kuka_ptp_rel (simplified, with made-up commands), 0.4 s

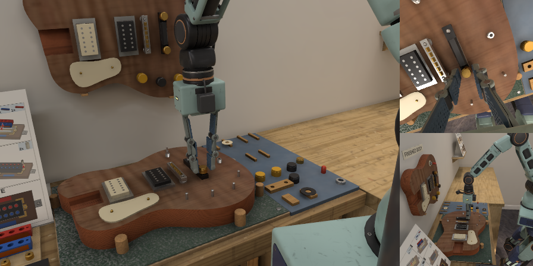R joints -34 27 -9 111 6 42 11, 434 204 94, 0 0 -100, 20 -98 0, 26. Torso joints 392. Base. Camera -209 281 412, 93 -11 -36, -13 -99 -5

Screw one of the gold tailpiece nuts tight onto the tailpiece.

PTP_REL {A1 8.67, A2 0.15, A3 10.75, A4 -0.46, A5 -7.46, A6 0.48, A7 -37.95}
